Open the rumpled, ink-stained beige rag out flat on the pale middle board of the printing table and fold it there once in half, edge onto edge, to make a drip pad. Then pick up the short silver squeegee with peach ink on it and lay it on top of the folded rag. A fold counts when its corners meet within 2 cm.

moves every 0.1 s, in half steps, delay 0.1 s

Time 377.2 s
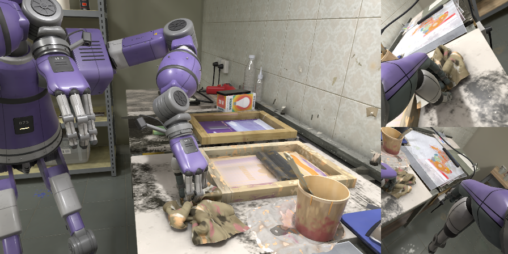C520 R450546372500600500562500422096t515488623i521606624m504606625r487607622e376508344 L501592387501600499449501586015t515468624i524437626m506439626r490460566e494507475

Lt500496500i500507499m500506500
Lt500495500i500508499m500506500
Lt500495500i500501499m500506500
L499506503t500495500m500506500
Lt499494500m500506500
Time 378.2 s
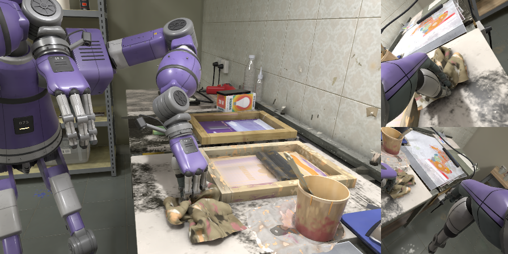C520 R450546372500600500562500422096t515488623i521606624m504606625r487607622e376508344 L501592387501600499449501586000t516459625i524443625m507450626r490460566e494507475

Lt503472485i498512495m498515491r500500497
Lt502475487r500500497
Lm499505497r500500497
Lr500500497
Lr500500497
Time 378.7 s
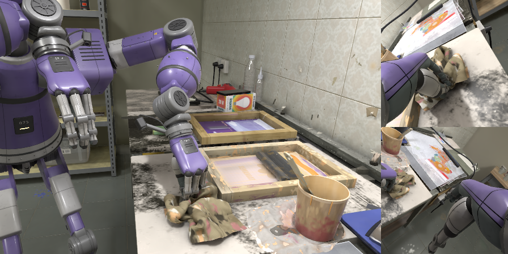C520 R450546372500600500562500422096t515488623i521606624m504606625r487607622e376508344 L501592388500600499449501586000t516450622i524444625m505462620r490460561e494507475

hold
Lr500499497
hold
hold
L498488501r499499499
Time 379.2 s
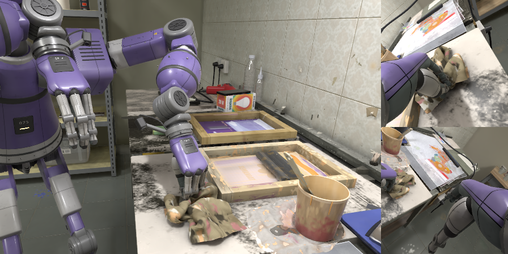C520 R450546372500600500562500422096t515488623i521606624m504606625r487607622e376508344 L501592388500600499448501586000t516450622i524444625m505462620r490459557e494507475

L494472502
L491454503r500499499
L489442506r500499499
L489434506
L489434506
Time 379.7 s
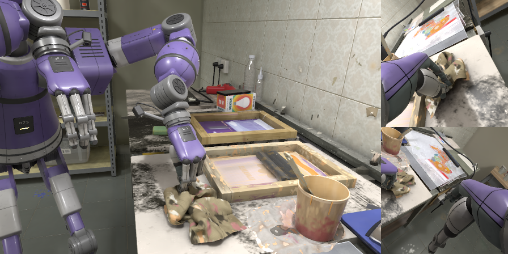C520 R450546372500600500562500422096t515488623i521606624m504606625r487607622e376508344 L499583388500600499449501586000t516450622i524444625m505462620r490457556e492503478

L489436506503502501500
L489436510503506501500
L489432517500510500500
L488424525500514500500
L486418532501520502500
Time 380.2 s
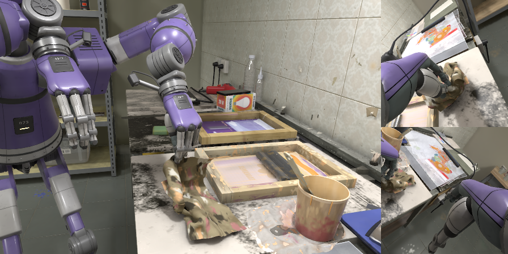C520 R450546372500600500562500422096t515488623i521606624m504606625r487607622e376508344 L496565391500600500452500588000t516450622i524444625m505462620r490457555e488496485

L485412535501524502500
L484414539500524500500
L485414541500522500500
L484424550502518499500
L482432559502514499500
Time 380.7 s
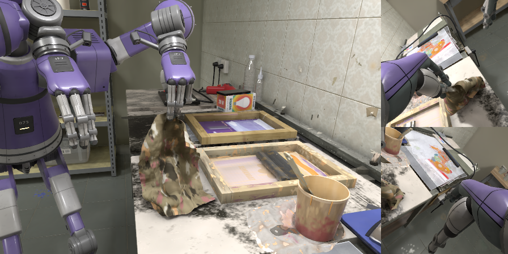C520 R450546372500600500562500422096t515488623i521606624m504606625r487607622e376508344 L492543401500600499470500595000t516450622i524444625m505462620r490457555e485498499

L481448568503508501500
L483458572
L483464574
L484468571
L487476555
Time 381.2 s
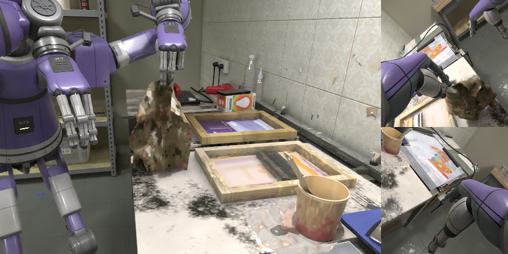C520 R450546372500600500562500422096t515488623i521606624m504606625r487607622e376508344 L487529418500600500477500597000t516450622i524444625m505462620r490457555e483508512

L492482537
L496490518
L498498507500500500500
L501500502500500500500
hold
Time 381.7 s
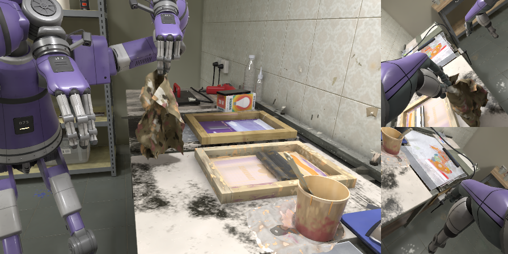C520 R450546372500600500562500422096t515488623i521606624m504606625r487607622e376508344 L485525427500600500477500597000t516450622i524444625m505462620r490457555e482515515

hold
hold
hold
hold
hold
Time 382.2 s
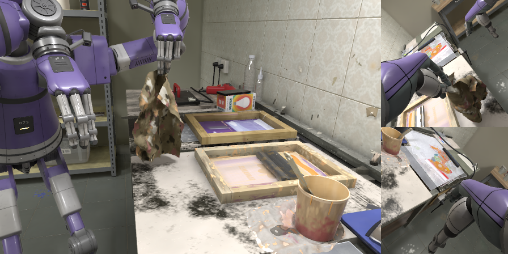C520 R450546372500600500562500422096t515488623i521606624m504606625r487607622e376508344 L485525427500600500477500597000t516450622i524444625m505462620r490457555e482514515

hold
hold
hold
hold
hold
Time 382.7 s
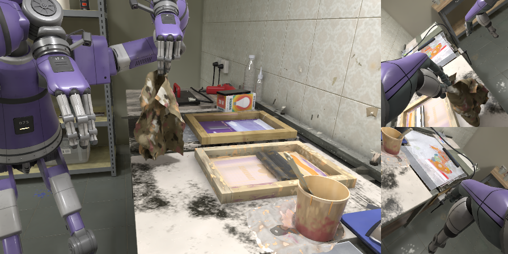C520 R450546372500600500562500422096t515488623i521606624m504606625r487607622e376508344 L485525427500600500477500597000t516450622i524444625m505462620r490457555e482514515

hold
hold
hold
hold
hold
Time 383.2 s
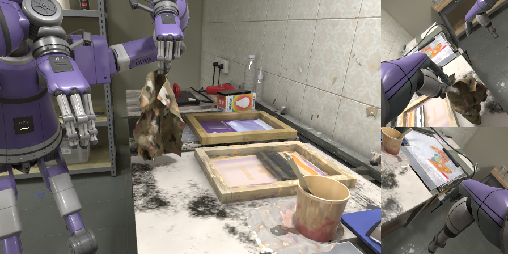C520 R450546372500600500562500422096t515488623i521606624m504606625r487607622e376508344 L485525427500600500477500597000t516450622i524444625m505462620r490457555e482514515

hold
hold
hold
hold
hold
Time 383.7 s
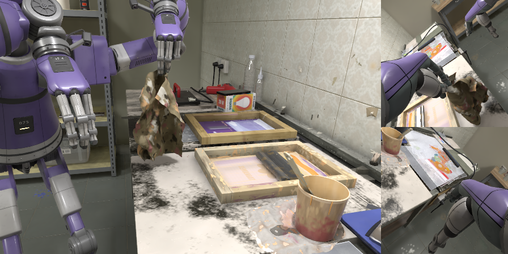C520 R450546372500600500562500422096t515488623i521606624m504606625r487607622e376508344 L485525427500600500477500597000t516450622i524444625m505462620r490457555e482514515

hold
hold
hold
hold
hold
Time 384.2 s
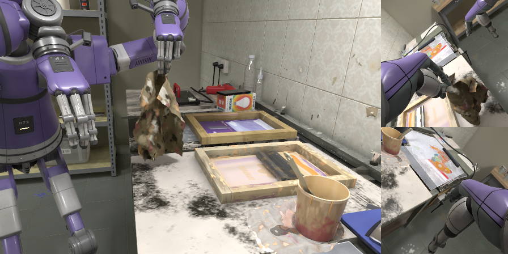C520 R450546372500600500562500422096t515488623i521606624m504606625r487607622e376508344 L485525427500600500477500597000t516450622i524444625m505462620r490457555e482514515

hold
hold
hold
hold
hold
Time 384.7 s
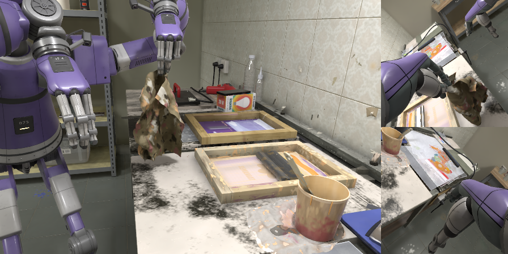C520 R450546372500600500562500422096t515488623i521606624m504606625r487607622e376508344 L485525427500600500477500597000t516450622i524444625m505462620r490457555e482514515

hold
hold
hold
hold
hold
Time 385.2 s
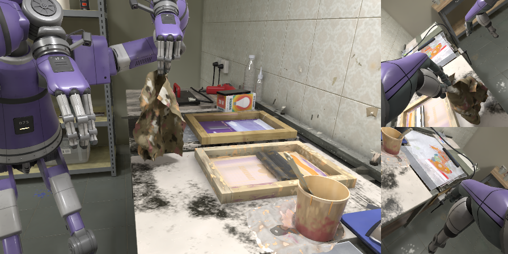C520 R450546372500600500562500422096t515488623i521606624m504606625r487607622e376508344 L485525427500600500477500597000t516450622i524444625m505462620r490457555e482514515

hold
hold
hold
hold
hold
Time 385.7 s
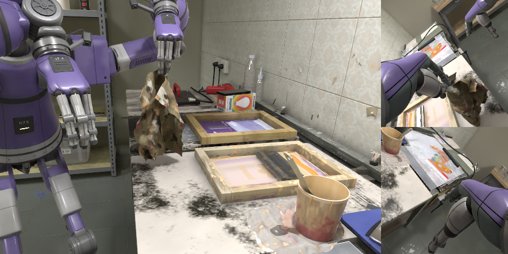C520 R450546372500600500562500422096t515488623i521606624m504606625r487607622e376508344 L485525427500600500477500597000t516450622i524444625m505462620r490457555e482514515

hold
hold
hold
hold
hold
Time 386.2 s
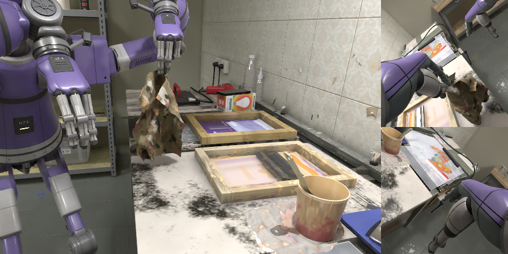C520 R450546372500600500562500422096t515488623i521606624m504606625r487607622e376508344 L485525427500600500477500597000t516450622i524444625m505462620r490457555e482514515

L505500483
L510500463e500462483
L518500435e502440468
L523502414
L527502400
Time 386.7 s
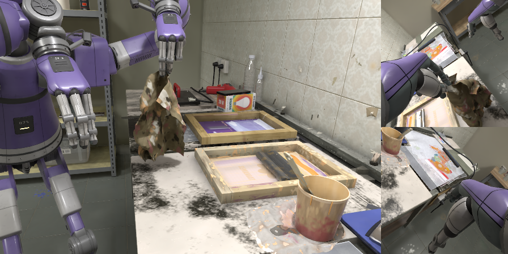C520 R450546372500600500562500421096t515488623i521606624m504606625r487607622e376508344 L487525420500600500477499597000t516450622i524444625m505462620r490457555e482507511

L528500393
L530500390
L530500392
L530500392
L530500392
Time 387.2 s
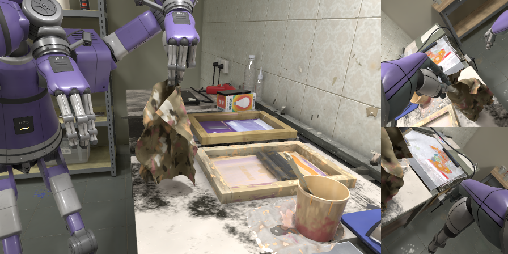C520 R450546372500600500562500421096t515488623i521606624m504606625r487607622e376508344 L495525392500600501477499597000t516450622i524444625m505462620r490457555e482487489

L530498390
L529498395
L525500409e500514403
L521500425e505528418
L519500434499500498500e512548424
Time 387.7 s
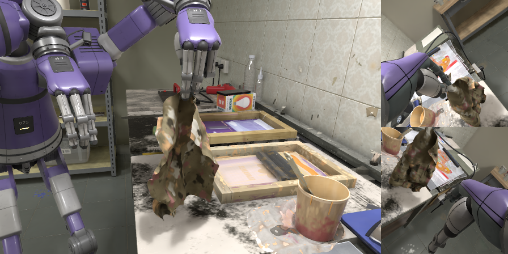C520 R450546372500600500562500421096t515488623i521606624m504606625r487607622e376508344 L502525365499600501477499597000t516450622i524444625m505462620r490457555e482485460

L514518449e516556444
L508542470e516544473
L498556505
L486564539
L482568559
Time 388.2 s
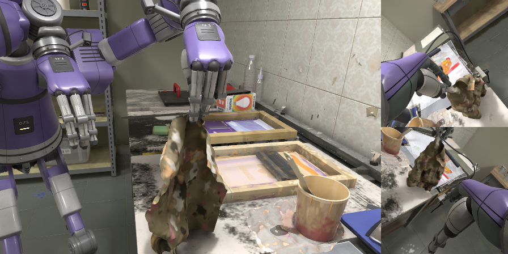C520 R450546372500600500562500422096t515488623i521606624m504606625r487607622e376508344 L505533355500600501477499597000t516450622i524444625m505462620r490457555e486496450

L480566560
L478566558
L476566559
L474566560
L470568559
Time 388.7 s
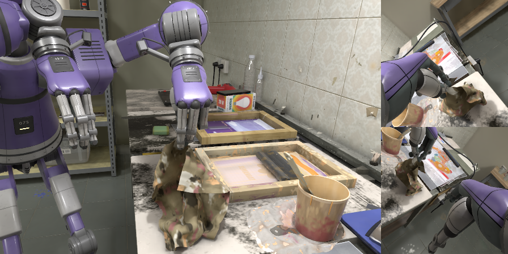C520 R450546372500600500562500422096t515488623i521606624m504606625r487607622e376509344 L499550370501600500477500597000t516450622i524444625m505462620r490457555e491501468

L465564557
L460562556
L462560555
L462562555
L463560553
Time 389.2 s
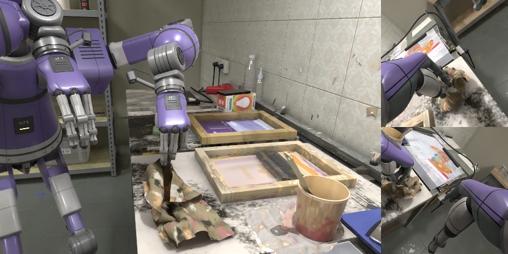C520 R450546372500600500562500422096t515488623i521606624m504606625r487607622e376509344 L490568386501600500477500597000t516450622i524444625m505462620r490457555e493507483

L466558554
L470554553
L475550551
L480544553
L488538557
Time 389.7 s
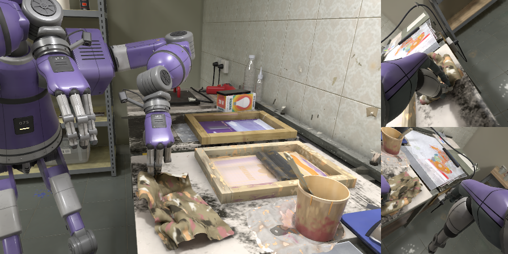C520 R450546372500600500562500422096t515488623i521606624m504606625r487607622e376509344 L481582400500600500477500597000t516450622i524444625m505462620r490457555e493516494

L498528560
L509516556
L513508555
L515504554
L509504550
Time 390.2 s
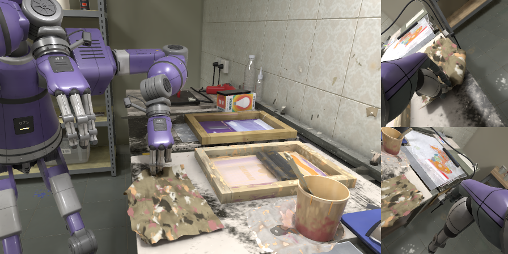C520 R450546372500600500562500422096t515488623i521606624m504606625r487607622e376509344 L481589415500600500477500597000t516450622i524444625m505462620r490457555e486529512

L504506543
L502504537
L500504532e469524534
L500504523e478514522
hold
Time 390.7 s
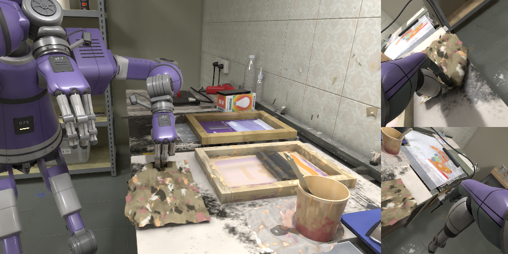C520 R450546372500600500562500422096t515488623i521606624m504606625r487607622e376508344 L482590426500600500477500597000t516450622i524444625m505462620r490457555e476541524

hold
hold
R513508502t500501501i500499501m500498500r500498500
R527520505500498500500t500507501i500493501m500493500r500493500
R549536508t500511501i500488501m500488500r500488500 L500500500
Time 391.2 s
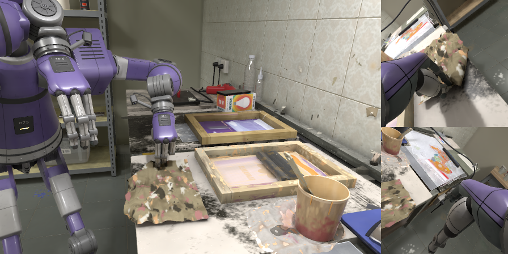C520 R451546372500600500562500422096t515488623i521605624m504606625r487606622e376509344 L482590427500600501477499597000t516450622i524444625m505462620r490457555e475542525

R567546511497496499500t500515501i500486501m500488500r500488500
R579552515t500513500i500488500m500488500r500488500
R584558515499496498500t500512500i500489500m500488500r500488500
R586560515499494496500t500513500i500489500m500488500r500488500
R588560516497494497500t500512500i500489500m500488500r500488500
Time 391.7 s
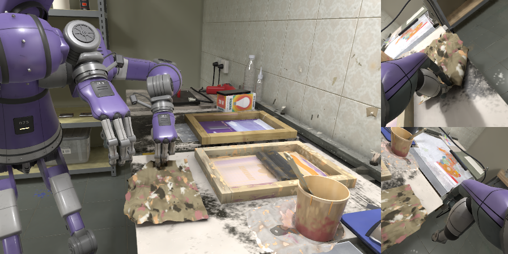C520 R468559375500600499564500423066t515507624i521586626m504588625r488588622e390515351 L482590427500600501477499597000t516450622i524444625m505462620r490457555e475542525

R588560516497496497500t500504500i500495500m500495500r500495500
R584558515499496496500t500502500i500496500m500495500r500495500
R570550512499496496500t500499500i500499500m500499500
R556544510499496498500t500506499i500495499m500498499
R543542508t500501500i500499500m500498500
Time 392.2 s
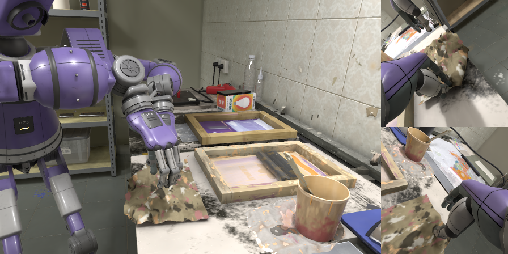C520 R490574379501600498567498426046t515516624i521576626m504577625r488577622e404524364 L482590427500600501477499597000t516450622i524444625m505462620r490457555e475542525

R534544505499498498500t500504500i500497500m500498500
R524548502t501510499i500494500m500496500e510540518
R517548500t500500501i500501500m500499500e507548514
R511542501t500498500m500501500e506538513
R509536501
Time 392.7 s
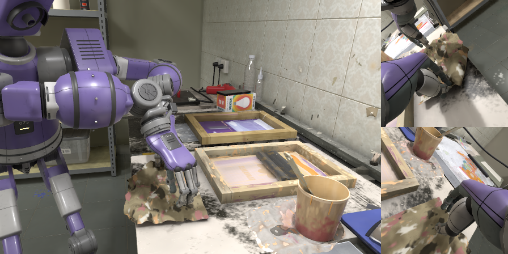C520 R498586380502600498569497427033t516524624i521571625m504574625r488576622e410533371 L482590427500600501477499597000t516450622i524444625m505462620r490457555e475542525

R504522501m500501500
Rt500499500
hold
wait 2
R499502498
R499506498
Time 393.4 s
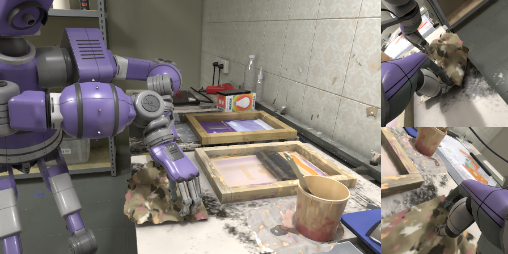C520 R499591380502600498569497427042t515519624i521575625m504575625r488576622e410536372 L482590427500600501477499597000t516450622i524444625m505462620r490457555e475541525

R500508500
R500510500
R500510500499500498500
R500500500500500500500
hold
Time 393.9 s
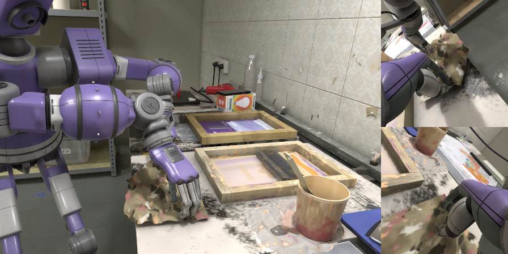C520 R499592380503600498569496427042t515519624i521575625m504575625r488576622e410537372 L482590427500600501477499597000t516450622i524444625m505462620r490457555e475541525

hold
hold
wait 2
R500502500 L499496498
R497504499497500499500 L496490495499500503500
R492504496497498499500 L489490491498500505500
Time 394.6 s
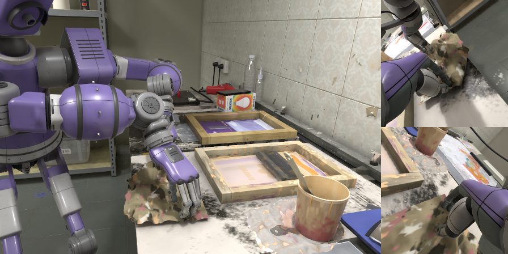C520 R499592380502600498569497427042t515519624i521575625m504575625r488576622e410537372 L482590427500600501477499597000t516450622i524444625m505462620r490457555e475541525

R487504492500496500500t500499500 L480494490497500510500
R482504489500494500500 L475496488498500511500
R479504488500492500500 L471496485498500511500
R479504488500492500500 L471496485496500512500
R480504486500492500500t498498501 L471498485496500514500
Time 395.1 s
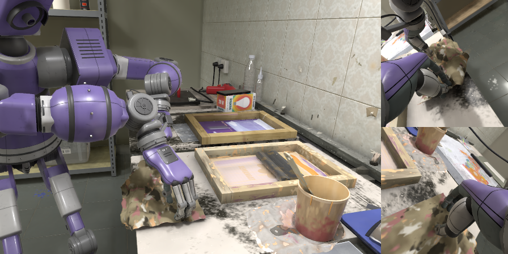C520 R496592379503600497572496430041t516519624i521575625m504575625r488576622e407537367 L477588424492600498477500597000t516450622i524444625m505462620r490457555e477540523

R483504489498494501500t497498501 L475498488498500511500
R484504491498494501500 L480498490499500509500
Rt497498500 L489498493498500507500
hold
L500500500
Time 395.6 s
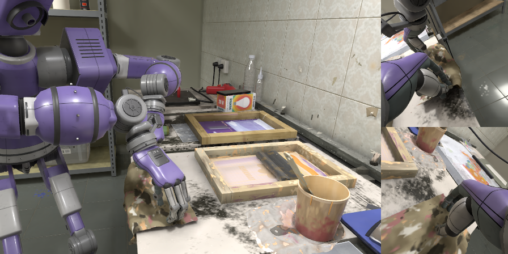C520 R492592376503600497575496434042t515519625i521575625m504575625r488576622e403536362 L470587421483598496477500597000t516450622i524444625m505462620r490457555e479538521

hold
R497504499500500500500
hold
R499504498
hold
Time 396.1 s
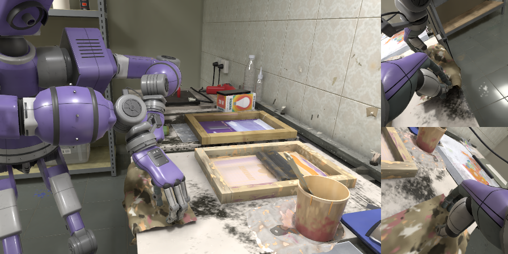C520 R492592376503600497575496434042t515518625i521575625m504575625r488576622e403536362 L470587421483598496477500597000t516450622i524444625m505462620r490457555e479538521

hold
hold
R495506498500496500500 L490504495499500503500
R490506495500494500500t499499499 L482506491498500507500
R492508494501496502500 L485510493
R499508498 L497512497
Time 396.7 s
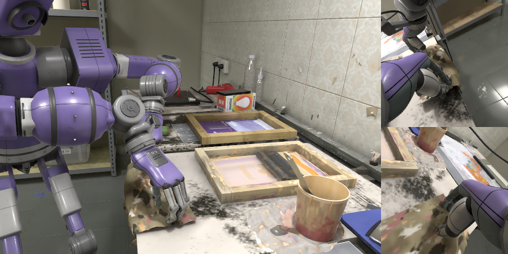C520 R491592376503600498576496436042t515518624i521575625m504575625r488576622e402536361 L468588420480598495477500597000t516450622i524444625m505462620r490457555e480537521

R512506504 L514510504501502496500
R522506507t498499501 L528508507501500491500
R529506509500502500500t501500501i500499500r500498500 L536506511503500490500
R531506510499506498500t503506501i500497500m500499500r500494500 L540504512502500489500
R536506511497506499500t505512499i500494499m500497499 L542500511502500487500
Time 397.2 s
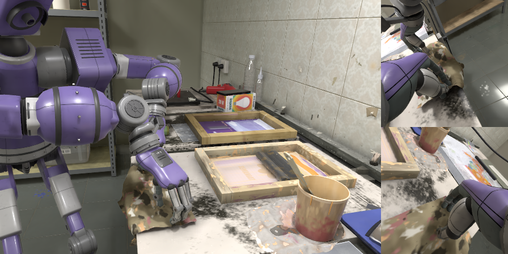C520 R494592376502600498576497435046t511515624i521575625m504575625r488576622e405536364 L472590421484599496477500597000t516450622i524444625m505462620r490457555e479538521

R536506511497506499500t505513499 L542500511502500487500
R537508510499506498500t504509499i500496499m500497500r500497500 L544500512504500488500
R537506510499506498500t502496501i500505501m500502501r500505500 L544500512504500488500
R533506510499506498500t503492501r500506500 L537498510502500489500
R529506509t503491501 L532500508502500489500
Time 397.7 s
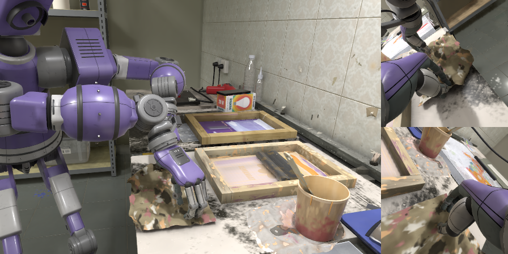C520 R503592379502600498573497431032t513524623i521570625m504572625r488570622e412537375 L484590424496600499477500597000t516450622i524444625m505462620r490457555e477540523

R517506507500502500500t505494501 L520500504
Rt505496501
Rt506497501
Rt506498501
hold
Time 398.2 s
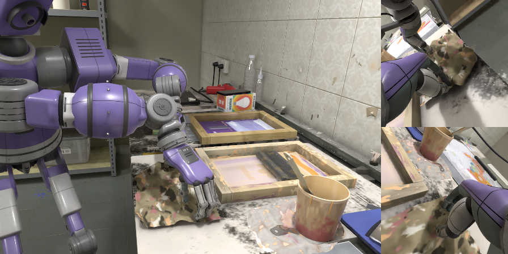C520 R507592380502600498571497430043t514517625i521575626m504575625r488576622e415537381 L488590426501600500477500597000t516450622i524444625m505462620r490457555e477540524

Lt502480489m500502498
Rt505499501 Lt501490494i498507497m501496501r500501502
Rt506500500 Lt500509500i499497499m502481505r500501505
Lt499522503i499490501m502472506r500502509
Lt499526503i500488501m502473506r500502508
Rt504500500 Lt497527504i500490501r500501505
Rt504501500 Lt499510501i500496500m499493501r500500503
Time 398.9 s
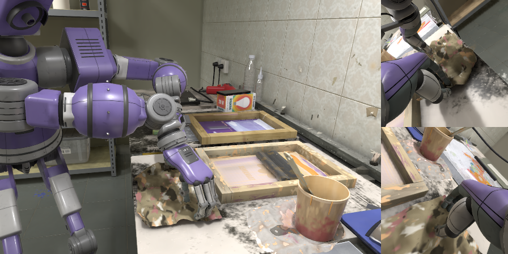C520 R507592380502600498571497430043t516517624i521575626m504575625r488576622e415537381 L488590426501600500477500597013t516466624i524435625m507439625r490459564e477540524

Rt503501500 Lt500501500
Li500501500
Li500501500m500499500
Rt502501501
Rt502502501
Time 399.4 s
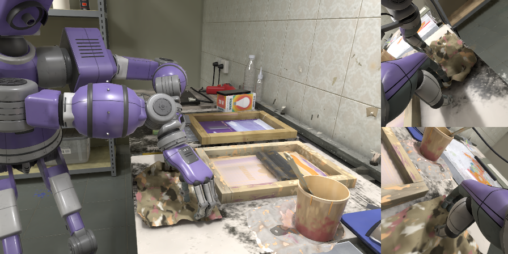C520 R507592380502600498571497430043t516517624i521575626m504575625r488576622e415537381 L488590426501600500477500597028t515475624i524432626m506432626r490459566e477540524

hold
Rt502502500
hold
R502506499 L500498500
R502492499t502502500 L500486500
R500474500t501502500 L502474499
R493456498497498499500t499501500 L500464500
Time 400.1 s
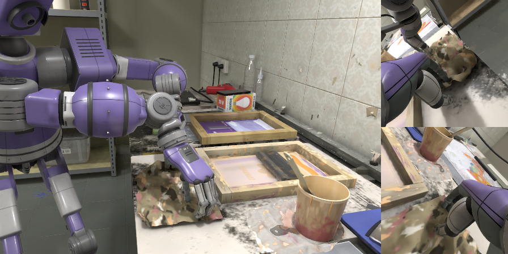C520 R507591380502600498571497430041t517519625i521575626m504575625r488576622e415537381 L489588426501600500477500597028t515474624i524432626m506432625r490459566e477541524

R483448493497494499500t498499500 L498458501t500498500i500503500m500503500
R462450488499486496500 L497468499501500502500t500496500i500505500m500505500
R440458480498478494500 L497482497499500504500t500496500i500506500m500505500
R419462475498472494500 L494488496499500504500t500496500i500505500m500505500
R409460475498468494500e405486396 L492490496499500504500t500496500
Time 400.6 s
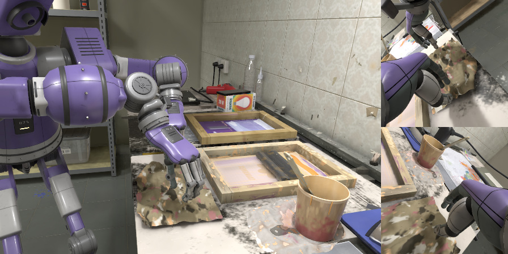C520 R497578377506600496579493439042t516519625i521575626m504575625r488576622e407530367 L488580425499600499477500597019t515471624i524437626m506437626r490459566e477540523

R404458474498466494500 L490490497499500504500t500499500e504490494
R404458472496464495500 L490490495499500504500t500492498i499505499m500504498r500500498
R404458472496464495500 L492490494499500504500t500499500i500501500m500501500r500501500
R401458471498464494500 L492490496498500505500t500495499i500503499m500503499r500500499
R408460473498466494500 L492490496498500505500t500502501i501498500m500498501r500500501
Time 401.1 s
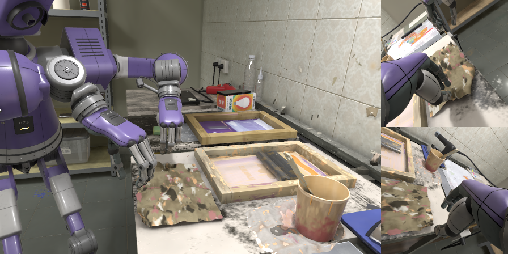C520 R472567369514599495593486467042t516518625i521575626m504575625r488576622e380526343 L485578424494600499477500597009t515465624i523441625m506441625r490460566e478538522

R417464476499470496500 L492492496499500504500i500498500
R438472481499476498500 L495494498
R457480487499484498500 L497496499501500502500
R479490495499492498500 L500498500
hold
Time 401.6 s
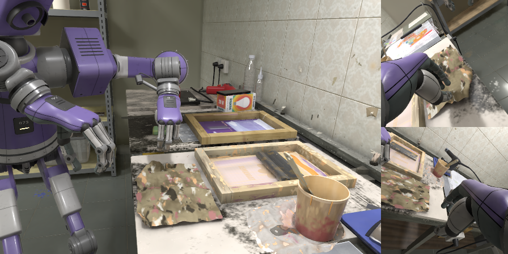C520 R455559364518598497597481488042t516518625i521575626m504575625r488576622e356524335 L484576423492600498477500597012t515466624i523440625m506439625r490459566e479538522

hold
R502502499501500502500
hold
hold
L503502497500490500500t500503500i500497500m500497500
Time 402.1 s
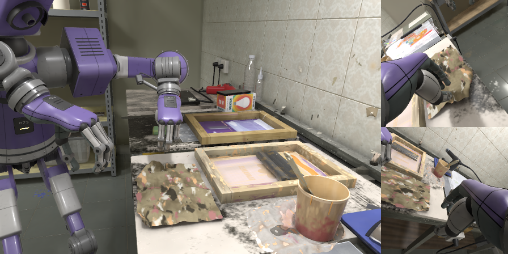C520 R455560364518598497598482488042t516518625i521575626m504575625r488576622e355524335 L484576423492600498477500597012t515466624i523440625m506439625r490459566e479538522

L505504496500480500500t500509500i500492500m500492500
L509506495501472497500t500514500i500486500m500487500
L511506494501466497500t500517500i500483500m500483500
L511506494501464497500t500514500i500486500m500486500
L511508494501464497500t500509500
